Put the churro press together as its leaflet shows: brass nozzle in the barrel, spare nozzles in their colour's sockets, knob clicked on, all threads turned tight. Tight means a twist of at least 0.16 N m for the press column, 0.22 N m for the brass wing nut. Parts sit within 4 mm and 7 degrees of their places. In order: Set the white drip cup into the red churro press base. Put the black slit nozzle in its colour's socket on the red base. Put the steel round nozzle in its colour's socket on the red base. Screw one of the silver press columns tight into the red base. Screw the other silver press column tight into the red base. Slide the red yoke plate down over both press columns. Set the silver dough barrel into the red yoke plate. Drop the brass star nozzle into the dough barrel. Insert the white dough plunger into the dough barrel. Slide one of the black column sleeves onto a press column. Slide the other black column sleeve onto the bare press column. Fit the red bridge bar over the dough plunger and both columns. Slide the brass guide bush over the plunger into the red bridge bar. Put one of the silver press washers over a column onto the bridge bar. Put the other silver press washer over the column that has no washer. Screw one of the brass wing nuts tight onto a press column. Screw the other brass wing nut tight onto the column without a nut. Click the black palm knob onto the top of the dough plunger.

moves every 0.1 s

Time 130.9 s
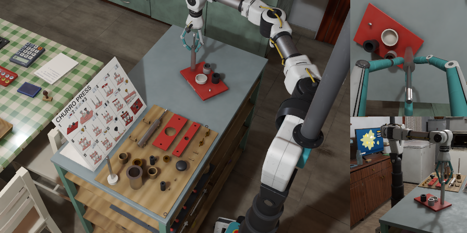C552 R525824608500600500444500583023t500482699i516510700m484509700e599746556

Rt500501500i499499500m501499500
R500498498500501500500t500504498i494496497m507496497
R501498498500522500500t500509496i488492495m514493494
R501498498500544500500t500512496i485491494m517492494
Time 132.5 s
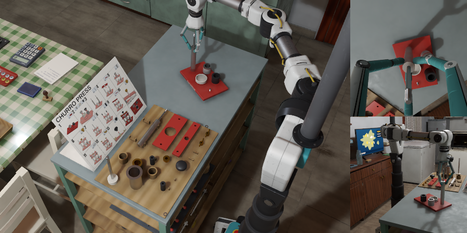C552 R525824608499600500594500465021t500484699i515508699m485508699e600747556

R501498498500574500500
R501498497500574500500
R501498497500575500500
R501498497500575500500
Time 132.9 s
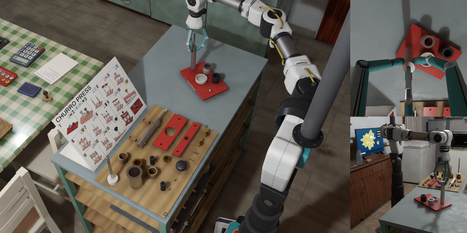C552 R525824608500600500537500407021t500484699i515508699m485508699e600747556

R501498498500574500500
R501498498500574500500
R501498498499574500500
R501498498499574500500
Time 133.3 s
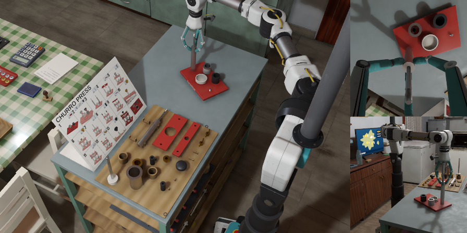C552 R525824608500600500457500410021t500484698i515508699m485508699e600747556

R500498497500574500500
R500498497500574500500t500510497i484494494m515491494
R500498497500574500500
R501498498500574500500
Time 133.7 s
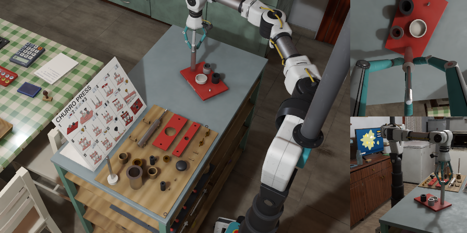C552 R525824608500600500404500470021t500484699i514509699m485508699e600748556

R501498498500574500500
R500498498500570500500
R500498498500551500500
R501498498500529500500
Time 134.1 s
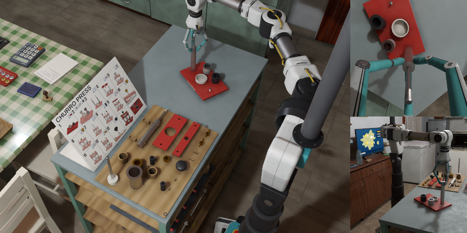C552 R525824608500600500408500540021t500484699i514509699m485508699e599748556

hold
hold
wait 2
Rt500505498i492496497m508496497
R500498498500499500500t500499500i499500500m500500501
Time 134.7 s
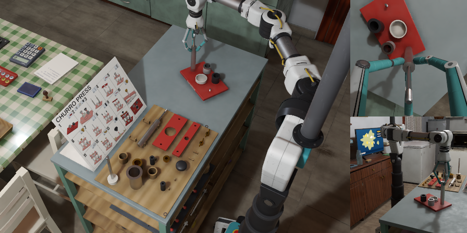C552 R525824608500600500411500545021t500483698i515509699m485508699e600748556

R500498498500498500500i501500500m499500500
R500498498500494500500t500499500i501501500m499501500
R501498498500475500500t500498500i502501500m499501499
R501498498500454500500t500497500i502501500m498501500
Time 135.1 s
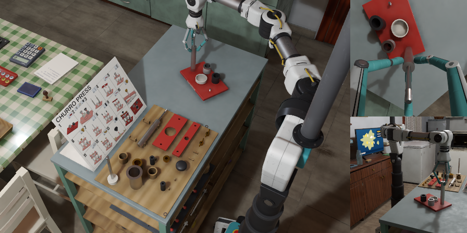C552 R525824608500600500405500531026t500481699i517510699m483509699e599748556

R501498498500438500500t500498500i502501500m498501500
R501498498500430500500m498501500
R500498498500428500500t500499500i501501500m498501500
R500499498500427500500t500499501m499501500
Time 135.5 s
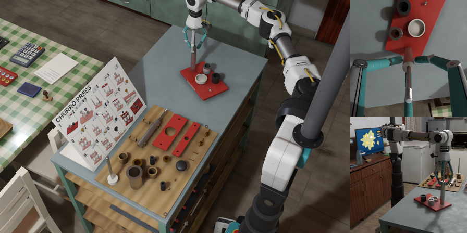C552 R525824608500600500410500457031t500479699i519511699m480511699e599748556

R501499498501427500500t500499501i501500500
R501499498501427500500
R501498498500427501500t500499500
R501498498500427500500
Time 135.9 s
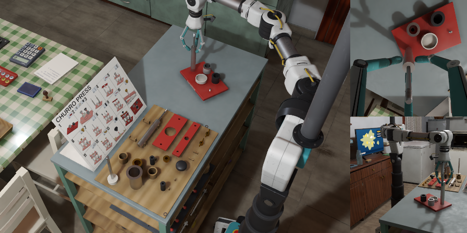C552 R525824608500600500470500405032t500477700i519511699m480511699e599749556

R500498498500427500500
R500498498501427500500
R501498497500427500500
R501498497500427500500
